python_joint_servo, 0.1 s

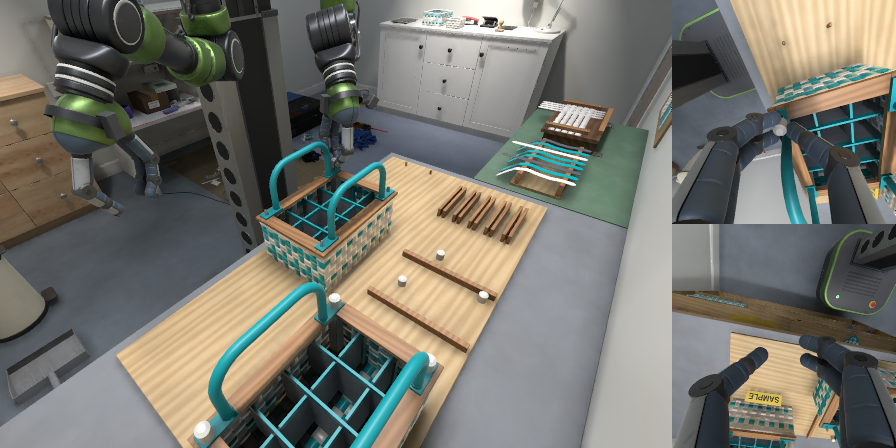R joints 55 -15 131 -12 -78 -163, 253 -503 999, 0 0 -100, -29 96 0, 34, tips 0 -26 146, 12 25 147, -12 25 147. L joints -53 2 105 -14 -69 -147, 363 -146 943, -7 -11 -99, 91 -41 -2, 5, tips 0 10 146, 12 -12 147, -12 -12 147. Torso joints 736. Base. Camera 758 -616 1273, -50 59 -64, 77 63 -3
right.servo_j([0.956, -0.267, 2.293, -0.210, -1.358, -2.845])
right.gripper.move(0.034)
right.move_thumb(0.000, -0.026, 0.146)
right.move_index(0.012, 0.025, 0.147)
right.move_middle(-0.012, 0.025, 0.147)
left.servo_j([-0.934, 0.034, 1.825, -0.245, -1.211, -2.572])
left.gripper.move(0.005)
left.move_thumb(0.000, 0.010, 0.146)
left.move_index(0.012, -0.012, 0.147)
left.move_middle(-0.012, -0.012, 0.147)
torso.move(0.736)
base.move(0.000, 0.000, 0.000)

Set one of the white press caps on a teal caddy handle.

right.move_index(0.012, 0.025, 0.146)
right.move_middle(-0.012, 0.025, 0.146)
left.servo_j([-0.934, 0.033, 1.812, -0.246, -1.198, -2.568])
left.gripper.move(0.000)
left.move_thumb(0.000, 0.005, 0.144)
left.move_index(0.012, -0.008, 0.146)
left.move_middle(-0.012, -0.008, 0.146)
